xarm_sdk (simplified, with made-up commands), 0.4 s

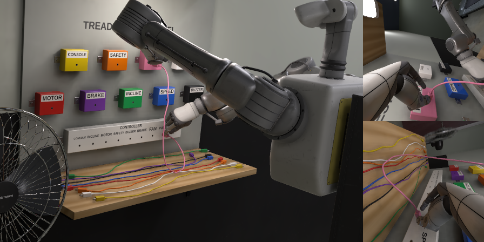R 804 -146 115, 70 3 -71, -5 100 0, 8, tips 16 33 134, 19 66 135, 7 49 68, -12 46 60. L 789 -54 400, 71 -25 -66, 1 94 -34, 9, tips 16 -33 134, 17 -69 135, 7 -47 71, -11 -45 64. Base. Camera -646 1217 588, 70 -69 -21, -68 -72 10
right.set_servo_cartesian([803.8, -145.6, 115.4, 179.8, 44.7, -177.4])
right.set_gripper_position(64)
right.move_thumb(15.7, 33.2, 133.9)
right.move_index(18.8, 65.9, 134.7)
right.move_middle(7.0, 48.5, 67.6)
right.move_ring(-11.6, 46.3, 59.9)
left.set_servo_cartesian([788.5, -54.1, 399.8, -152.5, 42.0, -161.1])
left.set_gripper_position(78)
left.move_thumb(15.6, -32.6, 134.1)
left.move_index(17.4, -69.2, 134.9)
left.move_middle(6.8, -47.3, 71.4)
left.move_ring(-10.6, -44.9, 64.2)
base.move(0.0, 0.0, 0.0)

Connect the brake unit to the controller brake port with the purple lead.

right.set_servo_cartesian([759.8, -147.6, 141.3, 179.9, 44.6, -177.3])
right.set_gripper_position(67)
right.move_thumb(16.1, 32.8, 134.0)
right.move_index(16.8, 67.9, 134.7)
right.move_middle(7.0, 45.4, 76.8)
right.move_ring(-10.5, 43.7, 69.6)
left.set_servo_cartesian([683.8, -45.7, 409.6, -154.0, 41.4, -159.0])
left.set_gripper_position(81)
left.move_thumb(15.4, -32.3, 134.1)
left.move_index(16.1, -68.8, 135.1)
left.move_middle(6.9, -46.6, 77.7)
left.move_ring(-10.6, -43.9, 70.2)
base.move(-0.2, 0.0, 0.0)
